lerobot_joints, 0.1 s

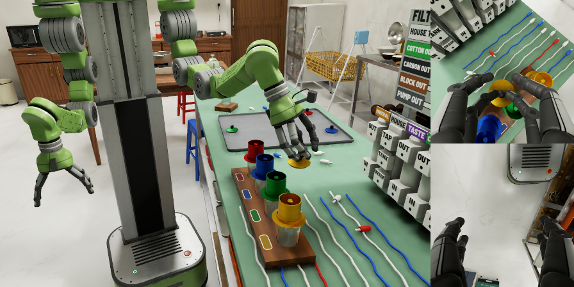R joints 18 -36 58 94 68 -158 -40, 358 -287 60, 0 0 -100, 0 100 0, 126, tips 18 -74 147, 18 74 147, -18 74 147, -18 -74 147. L joints 5 25 47 47 130 113 -105, 712 308 218, 42 26 -87, 50 -86 -1, 30, tips 19 23 147, 18 -23 146, -18 -14 149, -18 12 149. Torso joints 701. Base. Camera 1279 -163 579, -84 34 -42, 39 92 -4
{"right_j1.pos": 17.9, "right_j2.pos": -35.5, "right_j3.pos": 58.2, "right_j4.pos": 93.7, "right_j5.pos": 68.3, "right_j6.pos": -157.5, "right_j7.pos": -39.6, "right_grip.pos": 100, "right_thumb_x.pos": 18.4, "right_thumb_y.pos": -73.8, "right_thumb_z.pos": 146.7, "right_index_x.pos": 18.4, "right_index_y.pos": 73.6, "right_index_z.pos": 146.7, "right_middle_x.pos": -18.4, "right_middle_y.pos": 73.6, "right_middle_z.pos": 146.7, "right_ring_x.pos": -18.4, "right_ring_y.pos": -73.6, "right_ring_z.pos": 146.7, "left_j1.pos": 4.9, "left_j2.pos": 25.1, "left_j3.pos": 47.5, "left_j4.pos": 46.8, "left_j5.pos": 130.2, "left_j6.pos": 112.8, "left_j7.pos": -105.3, "left_grip.pos": 24, "left_thumb_x.pos": 18.7, "left_thumb_y.pos": 23.4, "left_thumb_z.pos": 146.8, "left_index_x.pos": 18.4, "left_index_y.pos": -22.8, "left_index_z.pos": 146.4, "left_middle_x.pos": -18.4, "left_middle_y.pos": -13.7, "left_middle_z.pos": 148.9, "left_ring_x.pos": -18.4, "left_ring_y.pos": 12.5, "left_ring_z.pos": 148.9, "t1.pos": 701.1, "forward.pos": 0.0, "left.pos": 0.0, "turn_left.pos": 0.0}

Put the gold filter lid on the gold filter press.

{"right_j1.pos": 18.0, "right_j2.pos": -35.5, "right_j3.pos": 58.3, "right_j4.pos": 93.6, "right_j5.pos": 68.4, "right_j6.pos": -157.6, "right_j7.pos": -39.6, "right_grip.pos": 100, "right_thumb_x.pos": 18.4, "right_thumb_y.pos": -73.8, "right_thumb_z.pos": 146.7, "right_index_x.pos": 18.4, "right_index_y.pos": 73.6, "right_index_z.pos": 146.7, "right_middle_x.pos": -18.4, "right_middle_y.pos": 73.6, "right_middle_z.pos": 146.7, "right_ring_x.pos": -18.4, "right_ring_y.pos": -73.6, "right_ring_z.pos": 146.7, "left_j1.pos": 1.7, "left_j2.pos": 34.9, "left_j3.pos": 39.6, "left_j4.pos": 41.1, "left_j5.pos": 134.4, "left_j6.pos": 106.3, "left_j7.pos": -102.1, "left_grip.pos": 24, "left_thumb_x.pos": 18.7, "left_thumb_y.pos": 23.4, "left_thumb_z.pos": 146.8, "left_index_x.pos": 18.4, "left_index_y.pos": -22.8, "left_index_z.pos": 146.5, "left_middle_x.pos": -18.4, "left_middle_y.pos": -1.7, "left_middle_z.pos": 144.8, "left_ring_x.pos": -18.4, "left_ring_y.pos": 1.6, "left_ring_z.pos": 145.0, "t1.pos": 701.1, "forward.pos": -0.2, "left.pos": 0.0, "turn_left.pos": 0.0}
